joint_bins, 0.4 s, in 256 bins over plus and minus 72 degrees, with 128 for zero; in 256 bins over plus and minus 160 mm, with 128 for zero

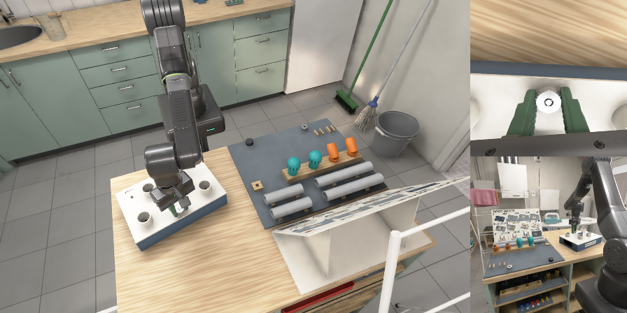R joints 9 45 75 0 60 150, 601 -150 79, 0 0 -100, 36 -93 0, 26. Torso joints 467. Base. Camera 1084 -108 800, -64 19 -74, 33 94 -5

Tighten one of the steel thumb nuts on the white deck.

128 128 127 128 129 150 82 128 128 128 128
